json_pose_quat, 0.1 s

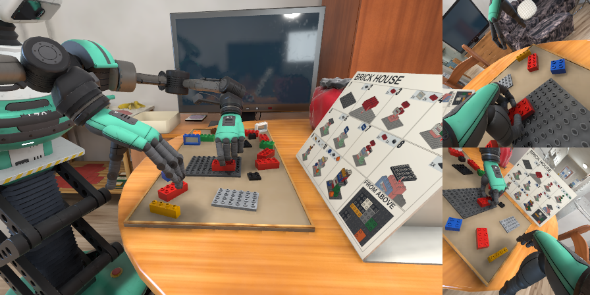R 500 -26 99, 0 0 -100, 82 57 0, 96, tips 15 -12 123, 21 106 124, 4 106 125, -13 107 122, -28 104 102. L 544 223 33, 1 -1 -100, -30 95 -2, 8, tips 18 -31 106, 18 -62 108, 6 -45 63, -10 -43 55, -22 -42 50. Base. Camera 778 -288 287, -40 85 -34, 91 42 -3
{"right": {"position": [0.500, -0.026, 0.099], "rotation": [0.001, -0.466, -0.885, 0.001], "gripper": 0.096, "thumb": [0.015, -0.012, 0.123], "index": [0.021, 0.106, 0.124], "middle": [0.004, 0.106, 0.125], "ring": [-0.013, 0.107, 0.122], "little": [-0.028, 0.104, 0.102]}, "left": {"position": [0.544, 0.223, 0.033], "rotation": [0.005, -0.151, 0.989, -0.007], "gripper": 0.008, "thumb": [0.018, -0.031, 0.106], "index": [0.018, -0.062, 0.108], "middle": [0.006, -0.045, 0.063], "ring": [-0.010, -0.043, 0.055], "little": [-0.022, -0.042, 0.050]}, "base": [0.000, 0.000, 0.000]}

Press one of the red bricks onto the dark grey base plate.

{"left": {"position": [0.545, 0.222, 0.032], "rotation": [0.004, -0.150, 0.989, -0.007], "gripper": 0.000, "thumb": [0.017, -0.034, 0.104], "index": [0.019, -0.057, 0.105], "ring": [-0.010, -0.043, 0.056]}}
